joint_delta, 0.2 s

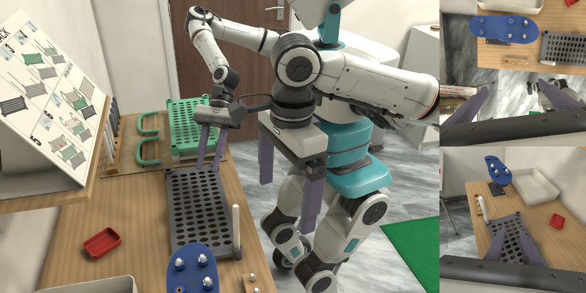R joints 112 28 -110 122 -120 43 65, 465 54 193, 48 53 -70, 74 -67 0, 36. L joints 141 57 -118 83 -66 109 -157, 439 400 345, 0 0 -100, 0 -100 0, 128. Torso joints 337. Base. Camera 709 802 786, -29 -78 -56, -92 39 -5

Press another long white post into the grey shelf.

R511581481535490531514500 L501499500498500502500500 T499 B500500500
